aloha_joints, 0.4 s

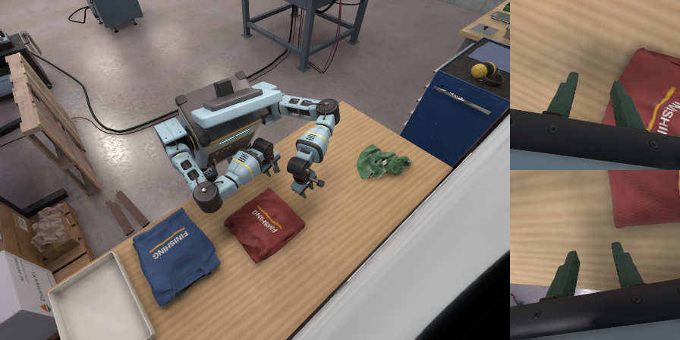R joints 117 6 -85 114 -91 80 -80, 326 97 189, 0 26 -97, 15 -95 -26, 42. L joints 133 25 -105 98 93 -94 79, 522 152 201, 12 28 -95, 19 -95 -26, 43. Torso joints 418. Base. Camera 931 -373 1207, -51 32 -80, 56 83 -3
[2.322, 0.441, -1.829, 1.704, 1.617, -1.642, 1.387, 0.39, 2.047, 0.107, -1.475, 1.995, -1.589, 1.397, -1.395, 0.38, 0.418, 0.000, 0.000, 0.000]

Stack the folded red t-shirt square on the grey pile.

[2.291, 0.449, -1.806, 1.697, 1.592, -1.604, 1.112, 0.51, 2.056, 0.086, -1.496, 1.987, -1.609, 1.424, -1.110, 0.51, 0.418, 0.000, 0.000, 0.000]
